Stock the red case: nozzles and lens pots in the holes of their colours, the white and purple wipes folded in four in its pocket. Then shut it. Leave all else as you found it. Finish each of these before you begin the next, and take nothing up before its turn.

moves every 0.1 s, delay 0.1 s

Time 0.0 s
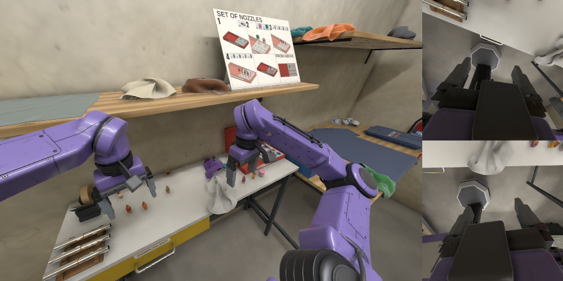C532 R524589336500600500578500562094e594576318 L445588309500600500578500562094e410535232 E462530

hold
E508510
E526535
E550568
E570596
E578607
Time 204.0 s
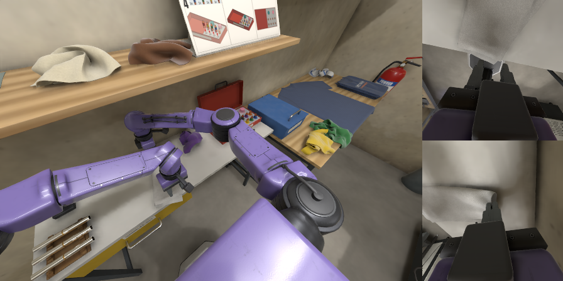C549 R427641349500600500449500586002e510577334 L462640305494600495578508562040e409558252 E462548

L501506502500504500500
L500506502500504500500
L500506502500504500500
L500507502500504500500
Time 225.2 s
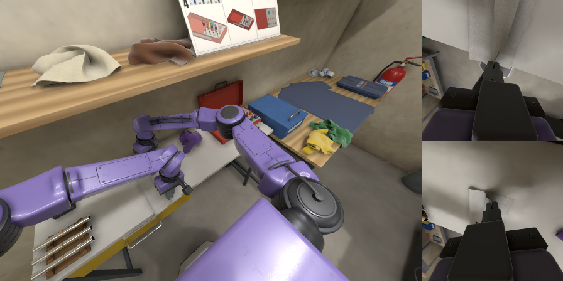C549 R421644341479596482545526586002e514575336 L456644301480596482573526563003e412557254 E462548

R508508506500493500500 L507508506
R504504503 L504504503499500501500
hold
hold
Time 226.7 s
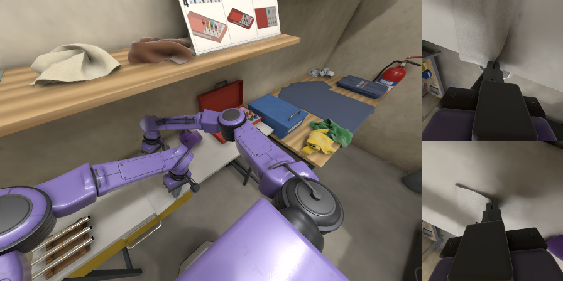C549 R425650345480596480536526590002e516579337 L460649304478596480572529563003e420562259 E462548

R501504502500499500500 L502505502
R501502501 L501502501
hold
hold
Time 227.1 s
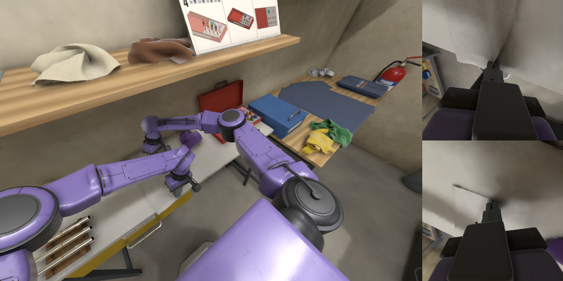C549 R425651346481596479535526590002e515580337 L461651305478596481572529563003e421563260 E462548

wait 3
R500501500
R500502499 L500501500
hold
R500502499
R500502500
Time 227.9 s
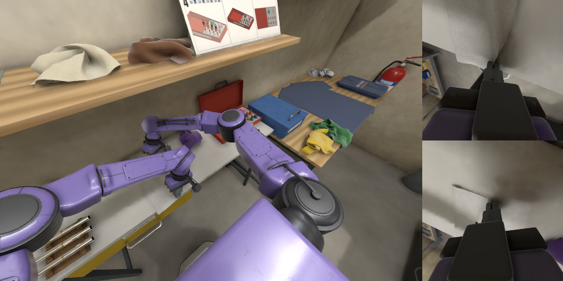C549 R425651346481596480535526590002e515580337 L461651305478596481572529563003e421564260 E462548

R500502499 L500501499
R501502498 L500501498
R502501497 L501501497
R503501497 L502501496
R503501497 L503501496
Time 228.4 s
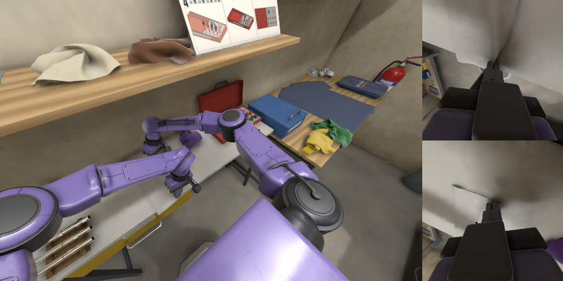C549 R426651345481596480535526590002e516580337 L461651304478596481572529563003e421564260 E462548

R503502496 L503501497
L502501497
L501501498500501500500
hold
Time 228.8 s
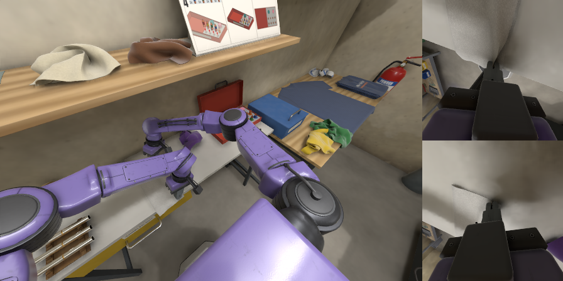C549 R427651344481596480535526590002e517579337 L462651303478596481572529563003e421563260 E462548

hold
R500500499 L500499500
R501498500500500500515 L501497500500500500515
R501497502500500500509 L502496502500500500509
R502496505500500500518 L504496504500499500514
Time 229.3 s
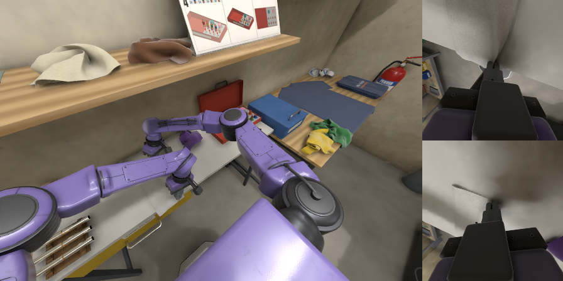C549 R427651344481596480535526590005e517579337 L462651303478596481573529562008e421563259 E462548

R502497506 L505497505
R503496507 L506496505
R502494505 L505494503
R502491504500500500514 L503491502500500500507
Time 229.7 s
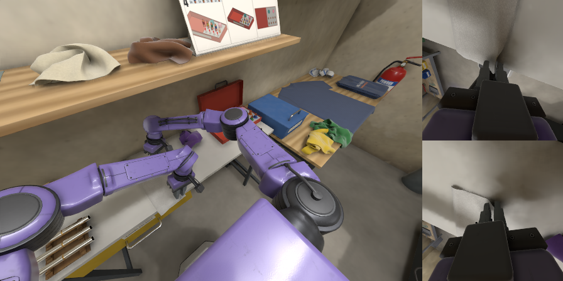C549 R428650345481596479535526590011e518579337 L464650304478596481572529563018e422563260 E462548

R502487501501500500500 L501489500502498499500
R504484498502500499505 L500487498504495497505
R507480497504500498500 L499484495506490494500
R510477498504500498500 L499483493507488492500
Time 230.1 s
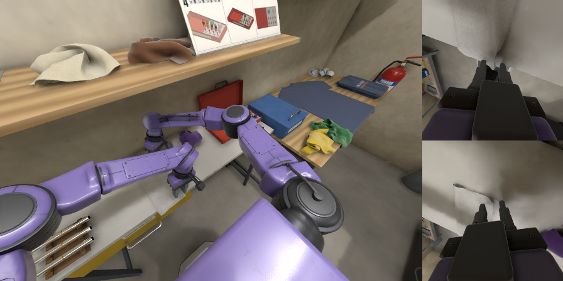C549 R428646346481596480535525590030e519576338 L464646305480596482571527565030e421561259 E462548

R511480499503500498500 L499487493509486493500
R510486501502501499500 L500493495510485495500
R510491503 L500498497511485497500
R510493504 L500500498511485497500
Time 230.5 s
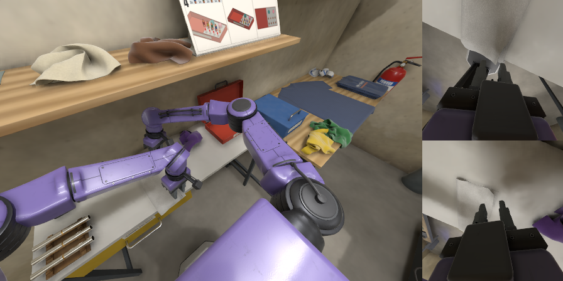C549 R432639346483597485536521591030e523571340 L464641303490599490561514578030e412559254 E462548

R511493505500501499500e510500503 L500501497512485497500
R511494504500502499500e511498502 L499501496512485497500
R512494505e512497502 L498501496512485497500
R511494505e511498502 L498502496511486497500
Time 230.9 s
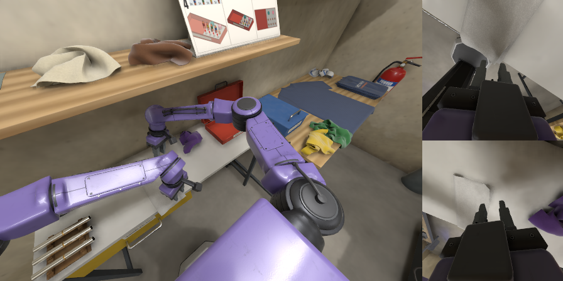C549 R436638348483597486537520591030e527571340 L464643302494600503545500589030e405561250 E462548

R511492506501501500500 L499500497512486497500
R511494505 L499502496511486497500
R512495505501502499500 L499502495512485497500
R512493506 L498501495511485497500
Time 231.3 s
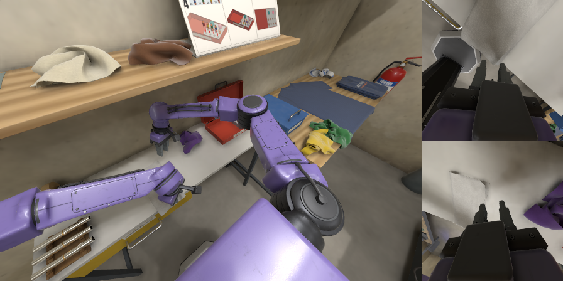C549 R440635350483598487539519590030e531569341 L464643300496598517529485595030e400562247 E462548

R511493506500502499500 L498501495512485497500
R511493506 L498501496512485497500
R511494505500501500500 L498502496512485497500
R512494505501501500500 L498502496511485497500
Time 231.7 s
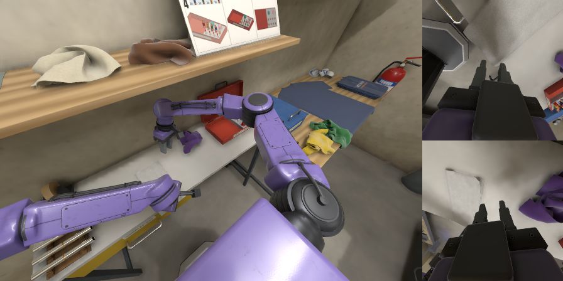C549 R444633352483598487541518589030e534567342 L463643299495595530510470595030e397563244 E462548

R512494505501502500500 L497502496511485498500
R512494505 L497502496511485498500
R512494505 L498502497512486498500
R512495506500502500506 L498502497512486498505
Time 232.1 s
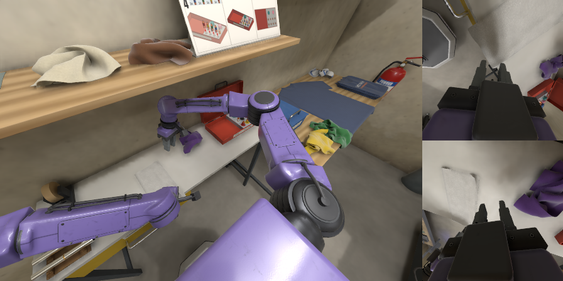C549 R448631354483598489542518589030e539566342 L462644298491590542491457590030e395564243 E462548

R512495507499503500500 L497503496512486500500
R513496507499504500506 L496504495512486503500
R514496507498505501500e515502500 L495504496513486506500
R515497507498505501506e515503500 L496504496513487507500
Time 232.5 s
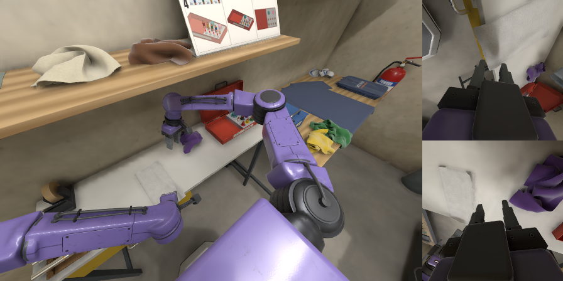C549 R452629356482598489545518587042e543565342 L461645296483583553476445580035e397565244 E462548

R515497508498506501500e514503500 L496504496513487507500
R515497508498505501505e515500499 L496505496512487506500
R514497508498505501500e514501499 L495506496512487506500
R514497508498505501505 L495506496512487506504
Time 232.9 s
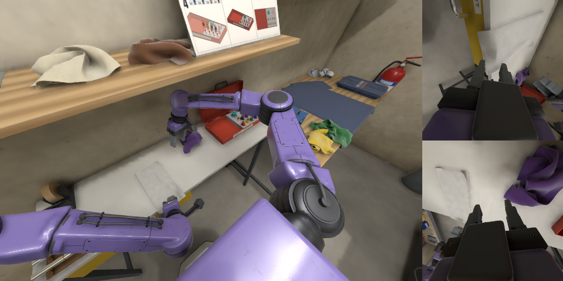C549 R457628359480597488551521584053e548566342 L459647295468572561469431565035e406563251 E462548

R513497507498505501500 L496505496511487506500
R512498506499505501500 L497504496510488505497
R509498505499504500500 L498503496508491504500
R507499504 L498502497506494503500
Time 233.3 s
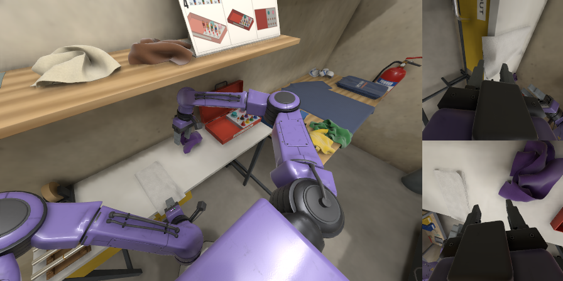C549 R462627361478597487555524580058e553566341 L458649293453561564465421550037e417564258 E462548

R503499502500501500500
R501500501500500500505 L498501499501498501500
L500500500
L500500500
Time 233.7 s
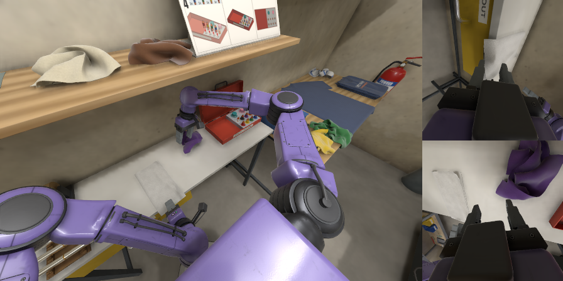C549 R464626363478597487557524579062e555566341 L457649293448556565465417544036e422564260 E462548

R500499500500500500497
hold
hold
R500500499
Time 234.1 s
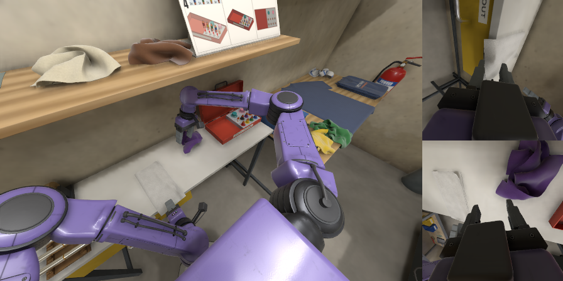C549 R464626363478597487557524579060e555566341 L457649293448556564465417543036e422564260 E462548

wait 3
L501503500501500500503
L501506501501501501507
L502510502502501501500e505511503
L502512503502501501504e504514503
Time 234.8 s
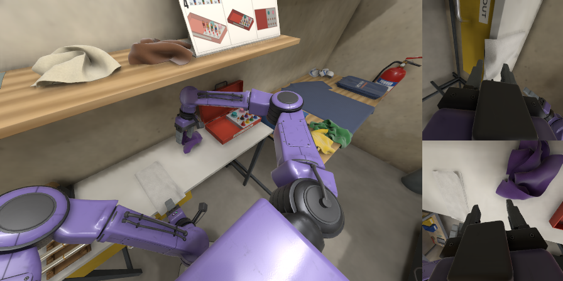C549 R464626362478597487557524579060e555566341 L458650293448555565465417543043e423565261 E462548

L502513504502500501500e500518502
L500512507e500515501
L496509509501500501500e492515498
L492504511e488511496
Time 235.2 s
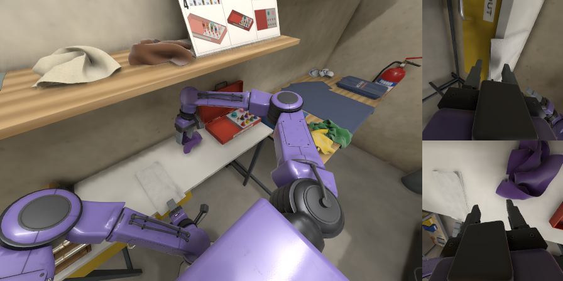C549 R464627362478597487557524579060e555566341 L458654295447553566466415541047e424570261 E462548

L491502510e488505496
L492501509e492502497
L494501507
L496500506
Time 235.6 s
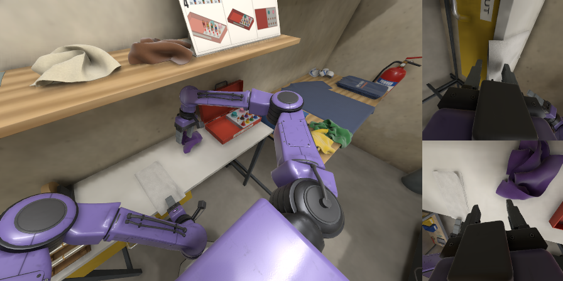C549 R464626362478597487557524579060e555566341 L455656298447553566467415541047e420573260 E462548

hold
L499500501500500500486
L501498499
L502495497500500500483
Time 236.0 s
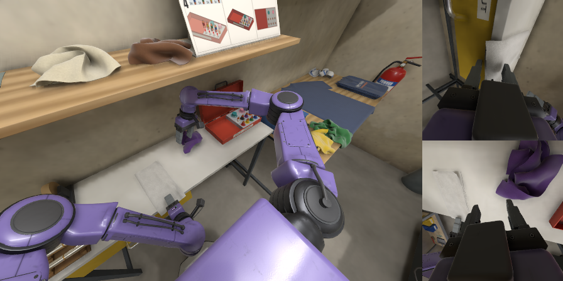C549 R464626362478597487557524579060e555566341 L454656300447553566467415541038e419573260 E462548

L503493496
L503494495500500500490
L504495495500500500490
L504497495500500500494
